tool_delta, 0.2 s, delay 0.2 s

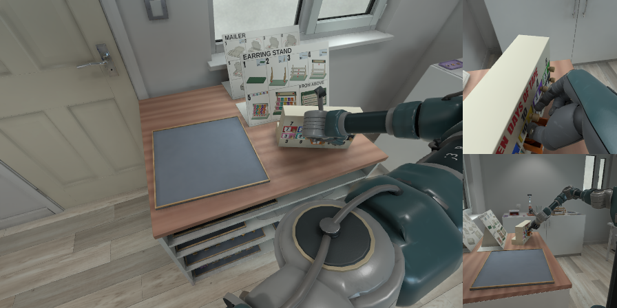R 340 499 560, 3 77 64, 100 0 -5, 9, tips 15 30 124, 16 64 125, 6 44 75, -10 40 67, -21 39 60. Base. Head -50 48. Camera 1421, 0 74 67, 100 0 0

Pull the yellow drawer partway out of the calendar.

R501500501500500500493t500505500i500495500m501500499r500500500l500500500 B500500500
